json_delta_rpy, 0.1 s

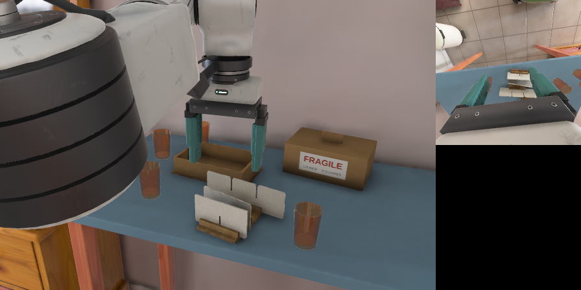R 602 -323 222, 0 0 -100, -15 99 0, 87. Base. Camera 135 -533 461, 83 40 -39, 43 -90 0

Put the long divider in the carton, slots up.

{"arm": {"position": {"x": 16.9, "y": 3.9, "z": -6.4}, "rotation": {"roll": 0.1, "pitch": 0.1, "yaw": 7.0}, "grip": 0.55}}
